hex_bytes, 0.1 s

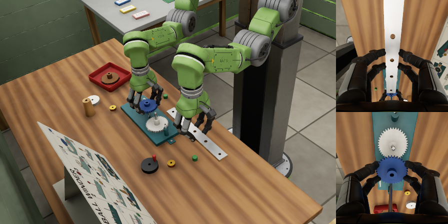R -161 850 995, 0 100 0, -78 0 -63, 52, tips 19 -34 146, 18 34 146, -18 34 146, -18 -35 146. L 3 765 758, 0 100 0, -83 0 -56, 23, tips 18 20 146, 18 -20 146, -18 -20 146, -18 20 146. Base. Camera 1780, -7 67 74, 100 10 0

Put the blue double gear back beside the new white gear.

7FE80B82F800800800B46800800800800800800800800800800800800800800800800800800EEC800800800800800800800800800800800800800800800
